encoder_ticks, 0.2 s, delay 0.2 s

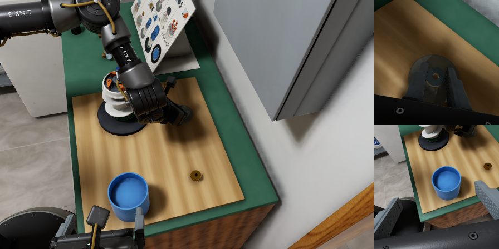R joints 82 51 -58 123 -65 21 -97, 453 -133 280, 2 76 -65, 100 0 3, 110. L joints 94 15 -128 87 -72 -36 27, 653 292 33, 55 45 -70, 63 -78 0, 26. Torso joints 717. Camera 541 -329 837, 12 57 -81, 99 -12 6
2981,2623,1392,3448,1314,2287,941,110,3118,2221,587,3042,1231,1637,2357,26,717

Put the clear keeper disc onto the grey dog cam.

2981,2623,1392,3450,1314,2286,942,110,3166,2252,600,3106,1226,1640,2328,0,717
